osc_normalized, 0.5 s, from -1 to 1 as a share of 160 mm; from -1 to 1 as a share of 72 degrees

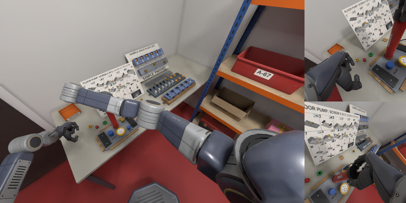R 584 95 999, -1 0 -100, 71 -71 0, 39, tips 15 19 124, 24 73 125, 6 73 125, -10 40 64, -21 39 57. L 526 287 892, 1 -34 -94, -100 -3 0, 19, tips 17 -23 106, 17 -71 108, 6 -43 74, -10 -40 66, -21 -39 60. Base. Camera 109 -21 1498, 64 -21 -74, -31 -95 0

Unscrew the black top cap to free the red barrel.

[-0.001, 0.003, -0.001, 0.003, 0.000, 0.683, 0.52, 0.002, 0.008, -0.008, 0.000, -0.013, -0.008, -0.006, -0.010, -0.009, 0.000, 0.000, -0.023, -0.001, 0.001, -0.019, 0.000, -0.002, 0.001, 0.000, 0.000, 0.000, 0.59, 0.000, 0.000, 0.000, 0.000, 0.000, 0.000, 0.000, 0.000, 0.000, 0.000, 0.000, 0.000, 0.000, 0.000, 0.000, 0.000, 0.000, 0.000]
